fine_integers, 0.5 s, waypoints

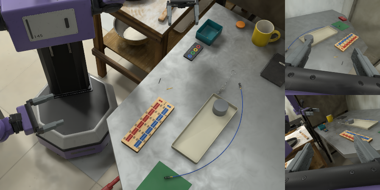R 505 -36 196, -20 98 -7, 97 19 -15, 94. L 247 506 233, 94 -20 -29, -22 -98 -3, 94. Camera 1282 78 1485, -51 13 -85, 24 97 1
50534,-3628,19615,-11884,-12493,-9203,9400,24694,50562,23308,24230,-2943,18014,9400

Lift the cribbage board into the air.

50536,-3630,19614,-11883,-12490,-9202,9400,30338,46514,18552,23878,-3189,11968,9400
